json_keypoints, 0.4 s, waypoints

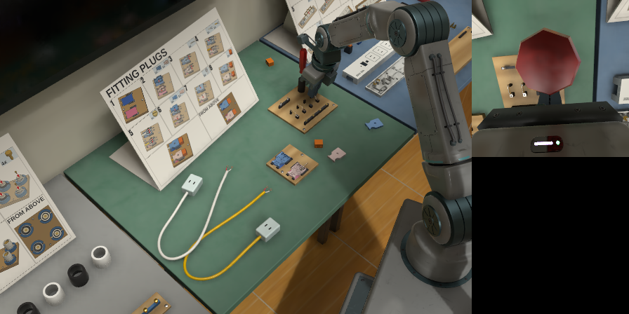R 511 -387 793, 18 -6 -98, -31 -95 0, 0. Base. Camera 147 788 1932, 30 -57 -76, -90 -44 -2
{"arm": {"points": [489.7, -380.4, 911.3, 514.3, -377.8, 793.5, 508.0, -397.2, 793.5]}, "base": [0.0, 0.0, 0.000]}

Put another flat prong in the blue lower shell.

{"arm": {"points": [489.7, -380.4, 917.5, 514.3, -378.1, 799.6, 508.1, -397.1, 799.6]}}
